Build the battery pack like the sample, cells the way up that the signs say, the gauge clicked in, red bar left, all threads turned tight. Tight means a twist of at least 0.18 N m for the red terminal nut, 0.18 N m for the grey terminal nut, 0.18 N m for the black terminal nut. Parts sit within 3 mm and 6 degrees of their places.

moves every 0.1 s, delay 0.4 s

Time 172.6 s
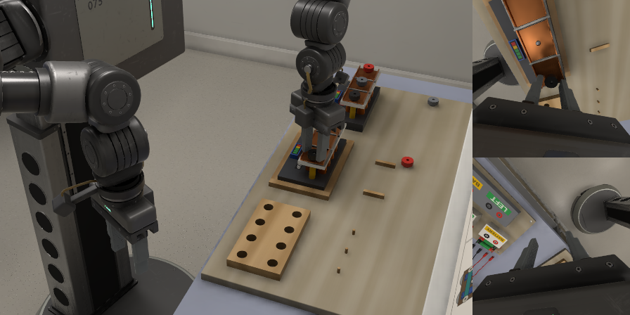C537 R457695442500600500436500577055e404607422 L538715536500600500560500420033e556609583

L508484502500491500500
L517492505500483500500
L530502510500470500500
L541509514500460500500
L547513516500453500500
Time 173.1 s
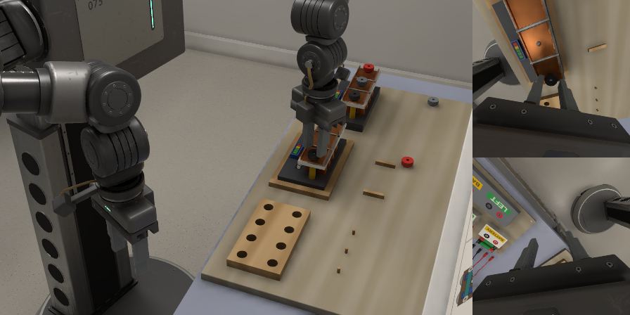C537 R457695442500600500436499577055e404607422 L539711537500600500560500420029e556606584

L549513516500450500500
L549513516500449500500e511525521
L549512515500450500500e510527519
L550512516501450499500
L550512516500450499500
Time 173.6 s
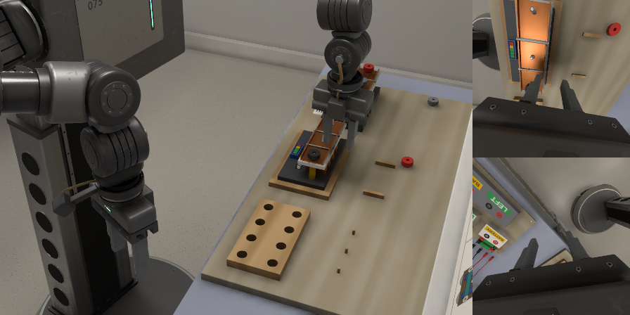C537 R457695442500600500436500577055e404607422 L554712541500600500592500461038e560610593

L546512515500453499500
L541511514500458499500
L533512511500466499500
L524513508500476499500
L513515504500487500500
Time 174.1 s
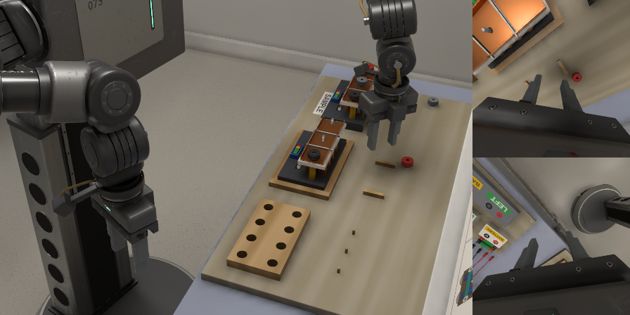C537 R457695442500600500436500577055e404607422 L578718548500600500590500544038e564621602

L505515501
L500511500
hold
hold
hold
